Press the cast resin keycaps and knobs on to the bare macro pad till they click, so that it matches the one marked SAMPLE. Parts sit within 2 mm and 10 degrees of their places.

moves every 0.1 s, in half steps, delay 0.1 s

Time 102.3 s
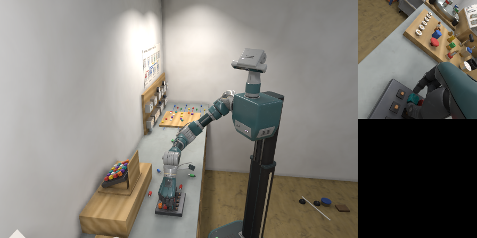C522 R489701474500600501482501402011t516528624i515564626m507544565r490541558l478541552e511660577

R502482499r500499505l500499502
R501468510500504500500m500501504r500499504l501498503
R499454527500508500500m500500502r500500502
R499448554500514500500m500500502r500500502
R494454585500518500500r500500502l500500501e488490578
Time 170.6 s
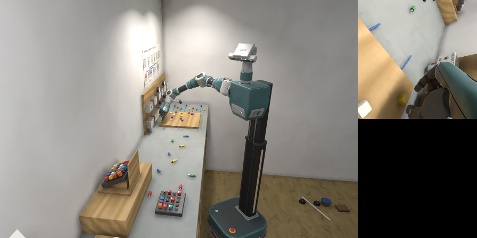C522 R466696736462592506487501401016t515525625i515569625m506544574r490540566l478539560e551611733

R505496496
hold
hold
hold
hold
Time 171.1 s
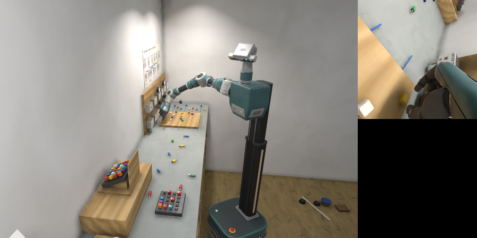C522 R466696737462592506487501401016t515525625i515569625m506544574r490540566l478539560e551610734

R504492486499496498500
R502488477501492496500
R500486471500488494500
R501488475500486492500
R503490481499484490500
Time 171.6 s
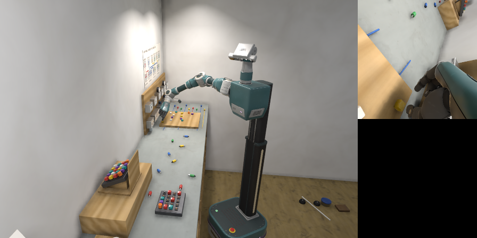C522 R466695733465594503493501400016t515525625i515569625m506544574r490540566l478539560e549610733

R504492486500484492500e465502479
R504494493500490494500
R505496496499496498500
R505496496
hold
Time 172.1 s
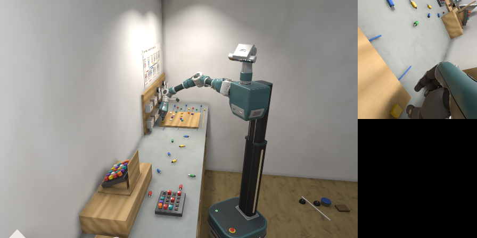C522 R465694730470595500503500400016t515525625i515569625m506544574r490540566l478539560e544609730

hold
hold
Re498508499
hold
hold
R505496496
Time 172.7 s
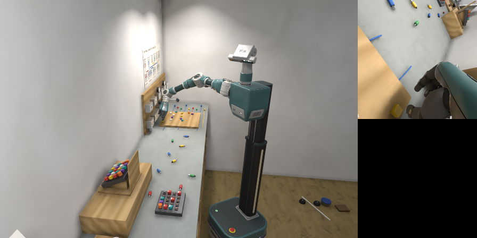C522 R466694731469595500503501400016t515525625i515569625m506544574r490540566l478539560e544610730

hold
R505498496
R505498496
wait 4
R506498498
hold
hold
R505496496
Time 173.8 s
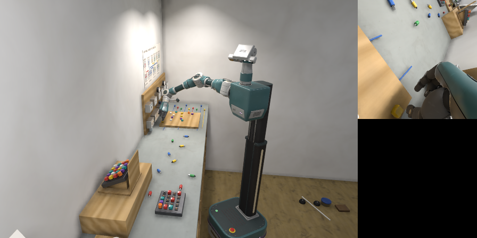C522 R466694730469595500503501400016t515525625i515569625m506544574r490540566l478539560e544610730

Re519546507
hold
hold
Re521536507
R509490516e519538507
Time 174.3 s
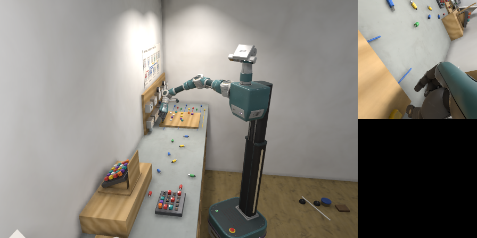C522 R465695728470595498504500400016t515525625i515569625m506544574r490540566l478539560e545613730

Re518536505
hold
R509496518e520540505
Re518540503
hold
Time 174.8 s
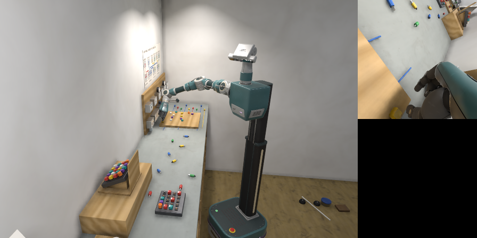C522 R465694729470595499504501400016t515525625i515569625m506544574r490540566l478539560e548617731

Re512538499
Re507540496
R506500498
hold
hold
